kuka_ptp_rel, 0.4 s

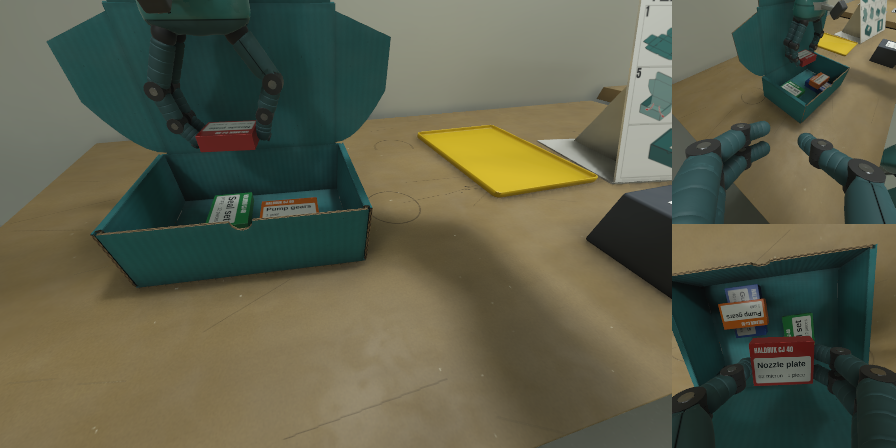R joints 86 35 -62 84 81 -97 -4, 501 -56 130, -1 0 -100, 36 93 -1, 54, tips 0 -37 145, 12 34 146, -12 34 147. L joints 41 101 -45 121 144 -31 24, 419 242 192, 34 -74 -58, -91 -42 0, 27, tips 0 23 145, 12 -22 146, -12 -22 146. Torso joints 474. Base. Head -26 40. Camera 184 -37 235, 69 -34 -64, -44 -90 0

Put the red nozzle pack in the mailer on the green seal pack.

R: PTP_REL {A1 1.55, A2 -3.95, A3 -0.61, A4 -5.14, A5 -0.46, A6 0.42, A7 -3.91}
R: GRIP(40.0)
L: PTP_REL {A1 -0.10, A2 -0.02, A3 0.05, A4 -0.13, A5 0.19, A6 -0.09, A7 -0.24}
L: GRIP(27.7)
